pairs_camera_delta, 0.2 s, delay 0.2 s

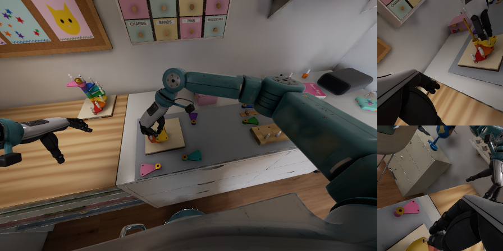R -128 29 498, -5 59 81, -85 40 -34, 3, tips 16 36 124, 24 50 126, 6 58 126. L -371 59 419, 0 62 79, -22 77 -60, 96, tips 15 12 123, 21 -106 124, 4 -106 125. Base. Head -12 52. Camera 537, 0 -62 -79

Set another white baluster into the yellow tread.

R: position x=+0 y=+9 z=+10 rotation rx=-0.4 ry=-0.5 rz=+0.5 grip=-3 thumb thumb_x=+0 thumb_y=+3 thumb_z=-1 index index_x=+0 index_y=+3 index_z=+0 middle middle_x=+0 middle_y=-2 middle_z=-1 | L: position x=+0 y=+0 z=+0 | base forward=+0 left=+0 turn_left=+0.0 | head pan=+0.1 tilt=+0.0
